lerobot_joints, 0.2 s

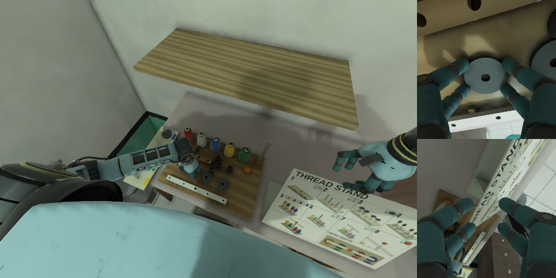R joints 79 82 -74 130 -88 95 23, 360 -301 334, -1 0 -100, -91 -41 1, 29, tips 19 -23 131, 19 23 131, -19 23 131, -19 -23 131. L joints 10 41 -51 106 -146 80 -61, 337 186 23, 0 0 -100, -33 -94 0, 39, tips 19 26 131, 19 -29 131, -19 -29 131, -19 27 131. Torso joints 845. Base. Head 18 58. Camera 118 20 730, 50 16 -85, 31 -95 0
{"right_j1.pos": 79.2, "right_j2.pos": 82.3, "right_j3.pos": -74.1, "right_j4.pos": 130.0, "right_j5.pos": -87.8, "right_j6.pos": 95.2, "right_j7.pos": 23.4, "right_grip.pos": 26, "right_thumb_x.pos": 18.6, "right_thumb_y.pos": -23.1, "right_thumb_z.pos": 131.1, "right_index_x.pos": 18.6, "right_index_y.pos": 22.5, "right_index_z.pos": 130.8, "right_middle_x.pos": -18.6, "right_middle_y.pos": 23.0, "right_middle_z.pos": 131.1, "right_ring_x.pos": -18.6, "right_ring_y.pos": -22.6, "right_ring_z.pos": 130.9, "left_j1.pos": 10.3, "left_j2.pos": 40.7, "left_j3.pos": -50.5, "left_j4.pos": 105.6, "left_j5.pos": -146.4, "left_j6.pos": 80.1, "left_j7.pos": -60.8, "left_grip.pos": 35, "left_thumb_x.pos": 18.7, "left_thumb_y.pos": 26.2, "left_thumb_z.pos": 131.2, "left_index_x.pos": 18.6, "left_index_y.pos": -28.6, "left_index_z.pos": 131.3, "left_middle_x.pos": -18.6, "left_middle_y.pos": -29.4, "left_middle_z.pos": 131.2, "left_ring_x.pos": -18.6, "left_ring_y.pos": 26.9, "left_ring_z.pos": 131.1, "t1.pos": 844.7, "forward.pos": 0.0, "left.pos": 0.0, "turn_left.pos": 0.0, "pan.pos": 17.9, "tilt.pos": 57.9}

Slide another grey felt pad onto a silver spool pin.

{"right_j1.pos": 79.2, "right_j2.pos": 82.2, "right_j3.pos": -74.1, "right_j4.pos": 130.0, "right_j5.pos": -87.8, "right_j6.pos": 95.2, "right_j7.pos": 23.4, "right_grip.pos": 27, "right_thumb_x.pos": 18.6, "right_thumb_y.pos": -22.9, "right_thumb_z.pos": 131.0, "right_index_x.pos": 18.6, "right_index_y.pos": 22.9, "right_index_z.pos": 130.9, "right_middle_x.pos": -18.6, "right_middle_y.pos": 23.0, "right_middle_z.pos": 130.7, "right_ring_x.pos": -18.6, "right_ring_y.pos": -22.3, "right_ring_z.pos": 130.7, "left_j1.pos": 10.3, "left_j2.pos": 40.7, "left_j3.pos": -50.5, "left_j4.pos": 105.4, "left_j5.pos": -146.3, "left_j6.pos": 79.9, "left_j7.pos": -60.9, "left_grip.pos": 19, "left_thumb_x.pos": 18.8, "left_thumb_y.pos": 17.5, "left_thumb_z.pos": 128.9, "left_index_x.pos": 18.6, "left_index_y.pos": -14.5, "left_index_z.pos": 127.4, "left_middle_x.pos": -18.6, "left_middle_y.pos": -15.4, "left_middle_z.pos": 128.2, "left_ring_x.pos": -18.6, "left_ring_y.pos": 13.4, "left_ring_z.pos": 127.3, "t1.pos": 844.7, "forward.pos": -0.1, "left.pos": -0.1, "turn_left.pos": 0.0, "pan.pos": 17.8, "tilt.pos": 57.9}
